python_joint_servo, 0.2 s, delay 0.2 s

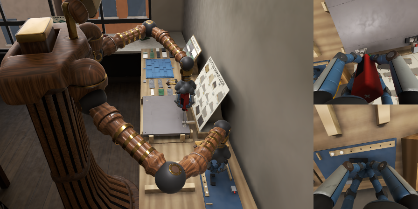R joints 59 73 -99 102 72 -85 21, 658 -328 69, 0 0 -100, 92 40 0, 5, tips 0 -12 178, 12 -1 178, 1 13 177, -11 0 178. L joints 37 97 -102 112 92 -76 7, 618 98 208, 1 -1 -100, -39 92 -1, 35, tips 0 30 176, 27 -2 176, -2 -25 176, -28 1 176. Torso joints 402. Base. Camera 181 -1121 1097, 17 80 -57, 98 -21 -1
right.servo_j([1.037, 1.278, -1.728, 1.775, 1.251, -1.476, 0.361])
right.gripper.move(0.005)
right.move_thumb(0.000, -0.012, 0.178)
right.move_index(0.012, -0.001, 0.178)
right.move_middle(0.001, 0.013, 0.177)
right.move_ring(-0.011, 0.000, 0.178)
left.servo_j([0.647, 1.700, -1.774, 1.960, 1.603, -1.321, 0.129])
left.gripper.move(0.035)
left.move_thumb(0.000, 0.030, 0.176)
left.move_index(0.027, -0.002, 0.176)
left.move_middle(-0.002, -0.025, 0.176)
left.move_ring(-0.028, 0.001, 0.176)
torso.move(0.402)
base.move(0.000, 0.000, 0.000)

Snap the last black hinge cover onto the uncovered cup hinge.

right.servo_j([1.035, 1.278, -1.728, 1.772, 1.252, -1.476, 0.359])
right.gripper.move(0.001)
right.move_thumb(0.000, -0.009, 0.177)
right.move_index(0.010, -0.001, 0.176)
right.move_middle(0.001, 0.011, 0.176)
right.move_ring(-0.009, -0.001, 0.176)
left.servo_j([0.644, 1.694, -1.785, 1.955, 1.594, -1.312, 0.128])
left.gripper.move(0.020)
left.move_thumb(0.000, 0.008, 0.164)
left.move_index(-0.007, -0.001, 0.154)
left.move_middle(0.000, 0.008, 0.155)
left.move_ring(0.005, 0.001, 0.155)
